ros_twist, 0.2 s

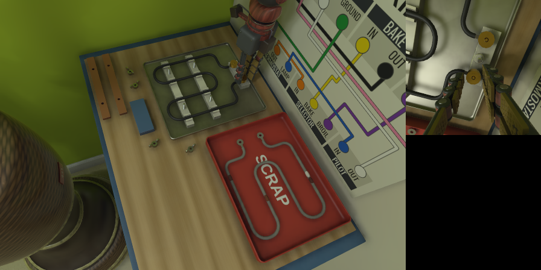R 775 120 65, 0 0 -100, 91 41 0, 30. Camera 473 -305 651, 19 41 -89, 95 -30 7

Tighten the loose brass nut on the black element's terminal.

twist: {linear: {x: 0.002, y: 0.000, z: 0.000}, angular: {x: 0.00, y: 0.00, z: 0.17}}
gripper: {position: 0.017}
